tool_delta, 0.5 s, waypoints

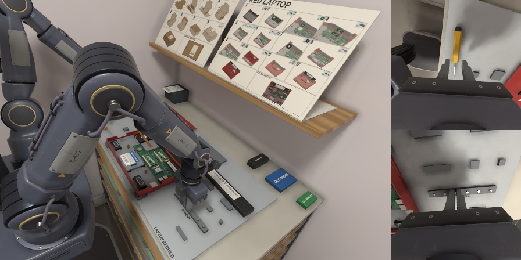R 34 592 447, 0 100 0, 59 0 -81, 5. L -381 556 869, 0 100 0, 72 0 69, 29. Base. Camera 620, 5 55 83, 100 -10 0

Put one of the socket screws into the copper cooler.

R500500495500500500495 L501500509500500500500 B500500500
